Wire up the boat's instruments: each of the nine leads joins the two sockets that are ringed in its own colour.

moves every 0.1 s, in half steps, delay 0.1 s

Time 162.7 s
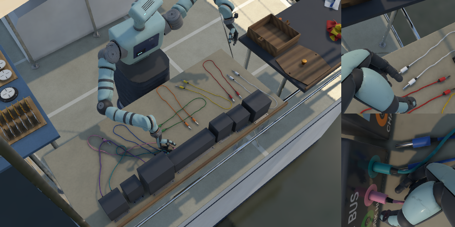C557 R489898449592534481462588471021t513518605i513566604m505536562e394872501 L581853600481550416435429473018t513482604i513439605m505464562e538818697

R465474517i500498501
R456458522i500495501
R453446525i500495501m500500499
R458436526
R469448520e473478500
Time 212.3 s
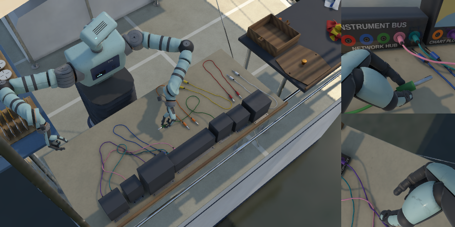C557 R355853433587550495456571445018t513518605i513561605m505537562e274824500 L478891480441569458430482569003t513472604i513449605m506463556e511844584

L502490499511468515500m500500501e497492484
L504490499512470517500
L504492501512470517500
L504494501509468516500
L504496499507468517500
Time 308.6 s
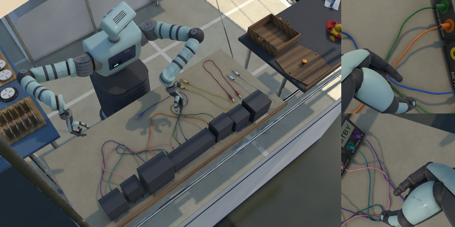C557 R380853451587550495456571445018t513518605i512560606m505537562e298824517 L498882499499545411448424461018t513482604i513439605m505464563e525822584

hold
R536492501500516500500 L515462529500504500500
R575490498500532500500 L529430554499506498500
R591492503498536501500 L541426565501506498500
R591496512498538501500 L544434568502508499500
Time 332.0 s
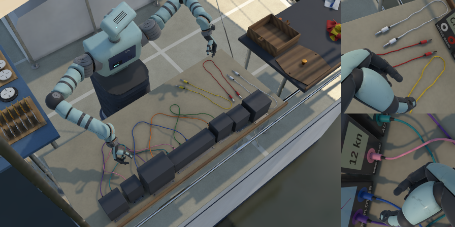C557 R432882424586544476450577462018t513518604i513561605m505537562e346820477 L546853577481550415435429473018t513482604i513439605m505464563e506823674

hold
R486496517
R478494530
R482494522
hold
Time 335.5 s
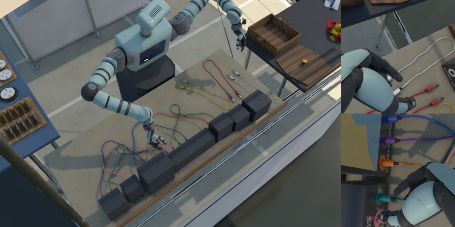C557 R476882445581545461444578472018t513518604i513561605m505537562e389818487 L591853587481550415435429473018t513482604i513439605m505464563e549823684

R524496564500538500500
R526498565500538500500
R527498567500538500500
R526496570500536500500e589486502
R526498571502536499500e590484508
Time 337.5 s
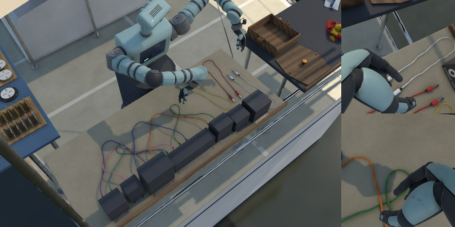C557 R504885518472554421453564560018t513518604i513561605m505537562e467823510 L591853588481550415435429473018t513482604i513439605m505464563e549823684

R517506549517528509500
R515508548517528509500
R514508546519530507500
R513508544519530507500
R510508541521530506500
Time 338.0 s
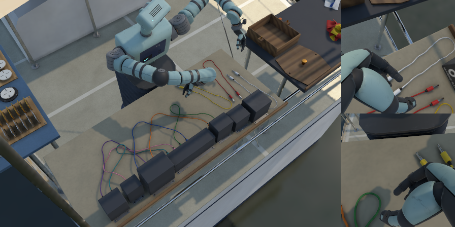C557 R509887532446562443468548582018t513518604i513561605m505537562e475832518 L591853588481550415435429473018t513482604i513439605m505464563e549823684

R510510539520530504500
R507510538520530502500
R505510536521530502500
R504512534521532500500
R503512530521532500500
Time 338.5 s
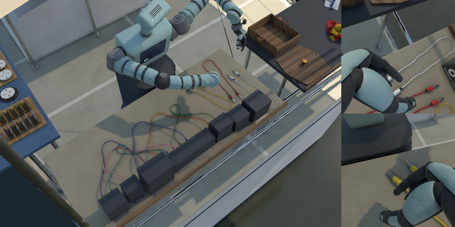C557 R512891544431567473492529595018t513518604i513561605m505537562e476842520 L591853588481550415435429473018t513482604i513439605m505464563e549823684

R500512527521530500500
R497514526522530497500e473560475
R497514524522530495500
R494516521519530494500
R493514517519530494500
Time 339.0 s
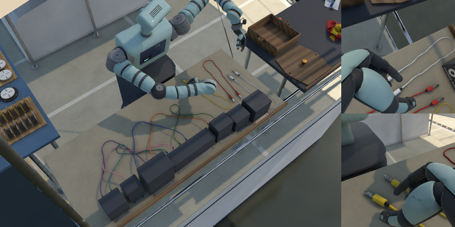C557 R513895553429570508521509597018t513518604i513561605m505537562e470857513 L591853588481550415435429473018t513482604i513439605m505464563e549823684

R493508511513518496500
R495500504504506499500
hold
hold
hold
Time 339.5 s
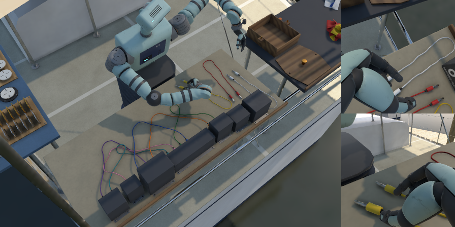C557 R512898555434571524535500594018t513518604i513561605m505537562e464865510 L591853588481550415435429473018t513482604i513439605m505464563e549823684

hold
R496498499
R494498500
hold
hold
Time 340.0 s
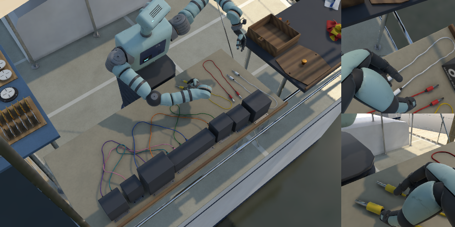C557 R512898555433571524534500594018t513518604i513561605m505537562e463865510 L591853588481550415435429473018t513482604i513439605m505464563e549823684

hold
R484512503499504498500t500505500i500496500
R473528506499508498500
R473526508501508498500
R479518506t500504500i500496500
R483514505500502500500t500501500i500499500
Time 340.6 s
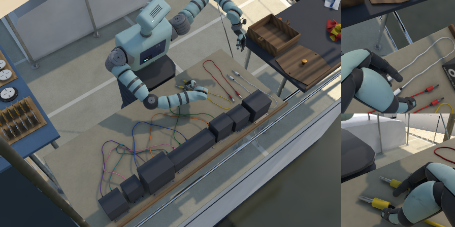C557 R508903556435571527538500592012t513522604i513557605m505537562e458871507 L591853588481550415435429473018t513482604i513439605m505464563e549823684

R485512507t500505499i500495499m500500498
R489506505t499500500i500501500m499500500
Rt499503499i500497499m500500499
Rt500506499i501494499m500500498
Rt500509498i501491498
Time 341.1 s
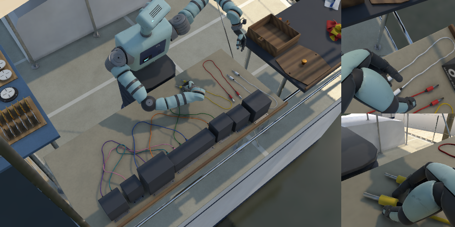C557 R505905558435571528539500592007t514525604i513554605m505537562e456874506 L591853588481550415435429473018t513482604i513439605m505464563e549823684

Rm500500497
Rt499507498i501493498m500500497
Rt499507498
Rt499508498m500500497
hold
Rm500500498
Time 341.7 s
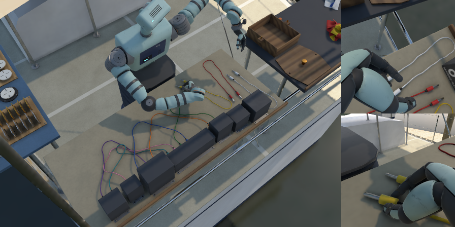C557 R505906558435571528539500592002t514529604i514551604m505537556e456874506 L591853588481550415435429473018t513482604i513439605m505464563e549823684

R498496501i501492498m500500498
R498482501
R498464499498498501500t499506498i500494498m500501498
R499450496490486503500t500503499i500497499
R500446492485474505500i500498499m500501500
R501456489481470506500t500502499m500500502
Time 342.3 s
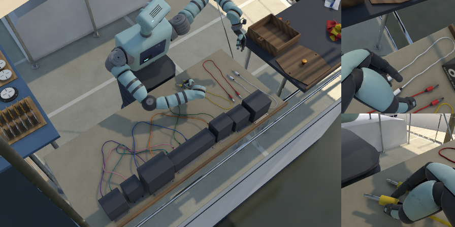C557 R505899557434571522535503594003t513528604i513551604m505538553e458869506 L591853587481550415435429473018t513482604i513439605m505464563e549823684

R500470487478470505500t501503499
R500480485480470502500m500499502
R497486484480468502500
R497490484480468502500
R499492482479468500500
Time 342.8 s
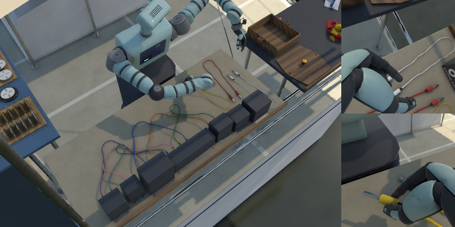C557 R506892552429570489506522597003t514528604i513551604m505537555e469851511 L591853588481550415435429473018t513482604i513439605m505464563e549823684

R499492482479468498500t500504499i500496499
R496492480478470496500t500503500i500497500
R495492478480470496500
R495494476479468494500
R495494476479468494500t500504499i500496499
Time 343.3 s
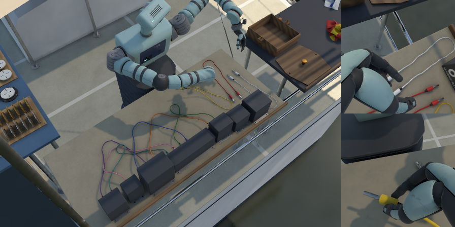C557 R506891545438565455479541589003t514528604i513552605m505537556e475838517 L591853588481550415435429473018t513482604i513439605m505464563e549823684

R496494474481470493500i501495499
R496494474481470491500
R496496472480468489500
R496496472482468489500
R495496470484470488500e490486488
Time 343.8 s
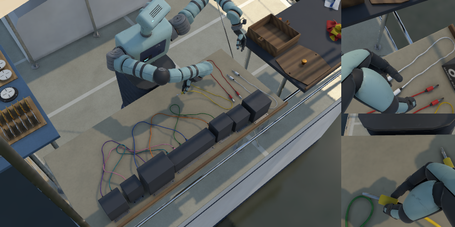C557 R507890537461557428459559569003t513528604i513551605m505537556e475830519 L591853588481550415435429473018t513482604i513439605m505464563e549823684

R495498470483470486500e490488486
R494498468485470486500t501505499
R494498468487468485500
R496498466488468487500t501504499
R497498463491466492500
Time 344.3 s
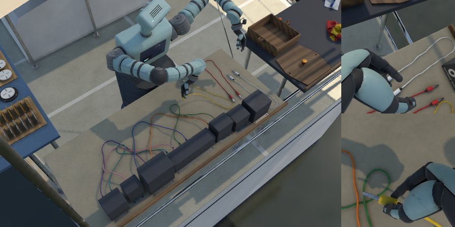C557 R507890527492549413450573546003t514528604i513551605m505537556e471825515 L591853588481550415435429473018t513482604i513439605m505464563e549823684

R498500461497464497500
R497500457500464500500
R497500457500462500500
R499500456500462500500
R499502456500464500500
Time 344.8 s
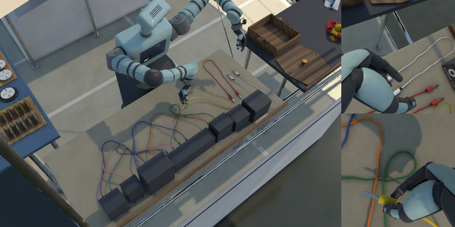C557 R508890516524545414441577524003t514528604i513551605m505537556e465820508 L591853588481550415435429473018t513482604i513439605m505464563e549823684

R499502456500464500500
R501504456500462500500
R501504456500462500500
R501504456500464500500
R504506457500464500500
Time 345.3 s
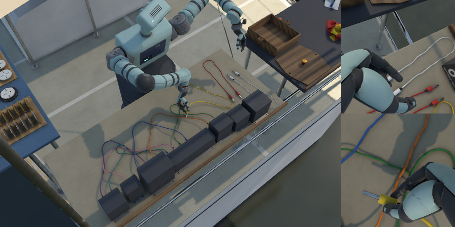C557 R510892504553546428436577502003t514528604i513551605m505537556e454818499 L591853588481550415435429473018t513482604i513439605m505464563e549823684

R504506459500462500500
R506506458499462498500
R506508458499464498500
R506510458500464500500
R509510460500462500500
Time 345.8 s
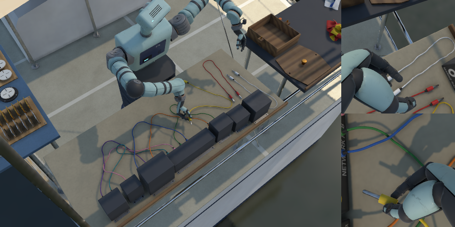C557 R513894493574545451439577479003t514528604i513551605m505537556e442820491 L591853588481550415435429473018t513482604i513439605m505464563e549823684

R512510463499462498500t500505499
R512510463499466498500t500506498i500494498
R515504466500478500500t501507498i501493498m500501499
R518498469t500508497i501492497m500501498
R511496482t500504499i501495499
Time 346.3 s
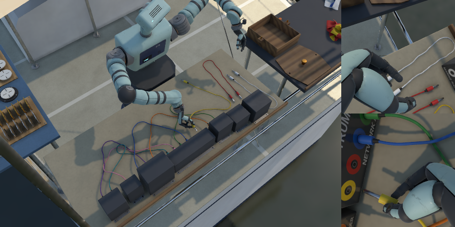C557 R518898483586546476448577462002t514529604i513551605m505537555e433824487 L591853587481550415435429473018t513482604i513439605m505464563e549823684

R503496495t500503499m500499500
Rm500499501
Rt500504499m500500502
R498498501i500496498
R506500498
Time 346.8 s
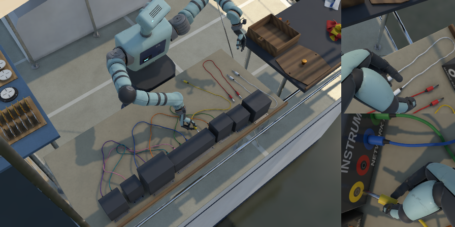C557 R519897480586546476449577461003t514528604i513551605m506537555e433824487 L591853588481550415435429473018t513482604i513439605m505464563e549823684

R512502498
R511502495
R506498492
R503496491
R503496491
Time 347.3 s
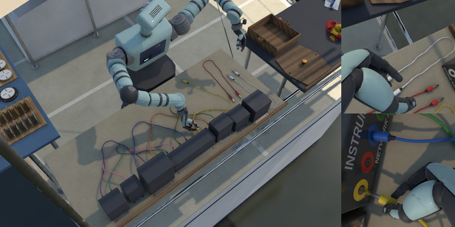C557 R522898479586546476448577462003t514528604i513551605m506537556e435825487 L591853588481550415435429473018t513482604i513439605m505464563e549823684

R502496493
hold
hold
hold
hold
R494492494508488506500t500506499i501495499
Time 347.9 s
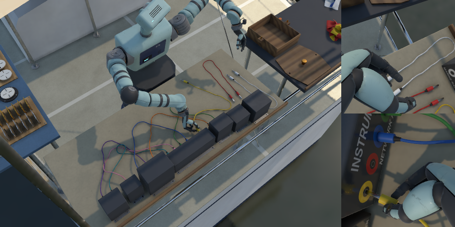C557 R523898478586546476449577461003t514528604i513551605m506537556e436826487 L591853588481550415435429473018t513482604i513439605m505464563e549823684

R491488486514476510500t501510497i502491497
R497488482511482507500t501512496i502489496m500500498
R504492484505492503500
R508494485i501489496m500500498
R510496486t502514495i502486495
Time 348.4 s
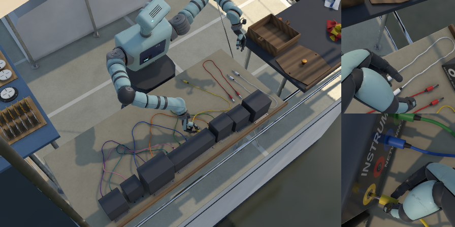C557 R523897475585552491449577461002t513529604i513550605m506538555e433825486 L591853588481550415435429473018t513482604i513439605m505464563e549823684

R507498489t504516494i503484494m500500499
Rt505518493i504481493
Rt505521492i504479491
Rt505523490i502476488
Rt506524488i499477487
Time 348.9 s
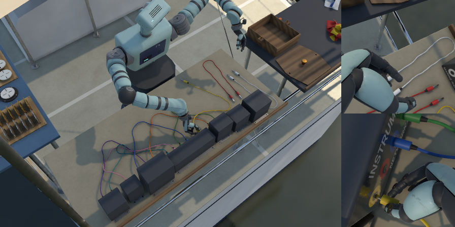C557 R524897473585552491449577461001t512530604i519549605m506538553e433826486 L591853588481550415435429473018t513482604i513439605m505464563e549823684

Ri503477488
Rt507524489i504478489
Rt504512496i502489496
Rt500500501i501500500
Rt499499500i500501500
Rt500498500i500501500
Ri500501500
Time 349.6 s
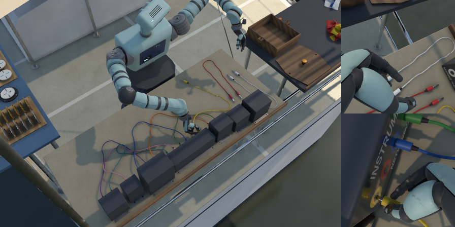C557 R524897473585552491449577461003t511529604i514551605m506537553e433825486 L591853588481550415435429473018t513482604i513439605m505464563e549823684

Rt500497500i500503500
R498498501t500497500
hold
Rt501498500m500499502
Rt501498500i499501500m500500505
R492498507498504499500m500499506
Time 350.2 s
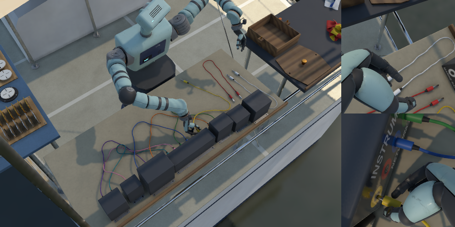C557 R525897473585552490449577461008t511525604i514554605m506537553e434826486 L591853588481550415435429473018t513482604i513439605m505464563e549823685

R487500519494510494500i499501500m500500505
R485502526491516492500m500500502
R485502526491516490500i500501500m500500502
R489500520492512494500
R494498508497506497500m500500502
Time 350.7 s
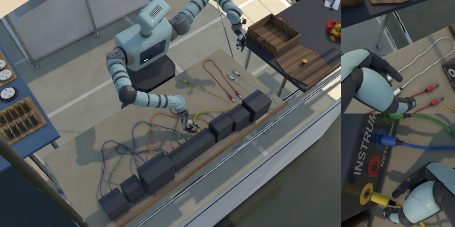C557 R522898477586546479449577461010t512524604i513555605m506537560e434825486 L591853588481550415435429473018t513482604i513439605m505464563e549823685

Rm499500502
Ri500501500
R496498501t501504500i500496500
Ri500496500
hold
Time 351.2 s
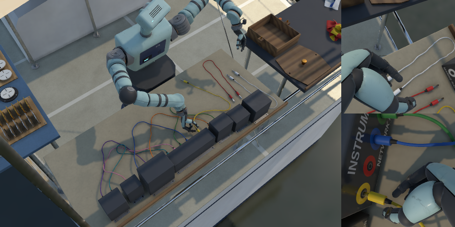C557 R522898478586545476449577462009t512524604i513556605m505536562e434825487 L591853587481550415435429473018t513482604i513439605m505464563e549823684

Rt500503500i500496500
Rt500503500i500496500
Ri500496500
Rt500503500i501496500
Rt500503500i501496500
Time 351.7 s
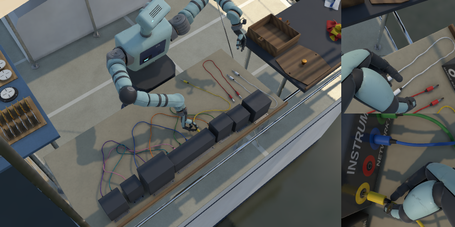C557 R522898478586545476449577462000t513530604i513549605m505536562e434825487 L591853588481550415435429473018t513482604i513439605m505464563e549823684

Rt500503500i501496500
Rt500499500i500497500
Rt500504499i500495498
Rt501508498i501491497m501500497
Rt501506498i501495498
